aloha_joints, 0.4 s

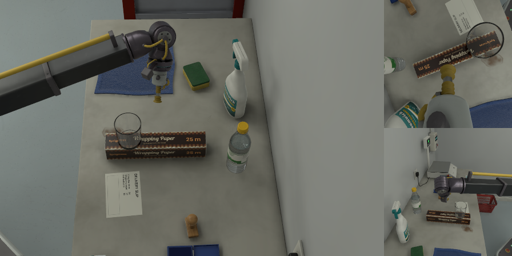R joints -64 99 225 193 -32 -112 -70, 508 707 216, 32 -45 -83, -82 -58 0, 40. Torso joints 641. Camera 1195 53 1457, -37 43 -82, 74 67 3
[-1.108, 1.723, 0.225, 0.193, -0.558, -1.963, -1.229, 1.00, 0.641]

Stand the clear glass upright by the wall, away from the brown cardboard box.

[-1.227, 1.678, 0.187, 0.156, -0.811, -1.955, -1.355, 1.00, 0.641]
